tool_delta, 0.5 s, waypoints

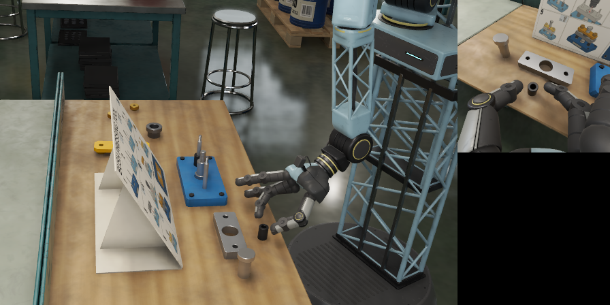R 180 872 1249, -69 59 -43, -56 -5 83, 41, tips 0 -34 175, 30 124 157, 0 31 178, -30 125 156. Camera 928, 4 49 87, 100 -9 0

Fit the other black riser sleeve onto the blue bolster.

R487500518500500500501t500500500i500500500m500501500r500500500
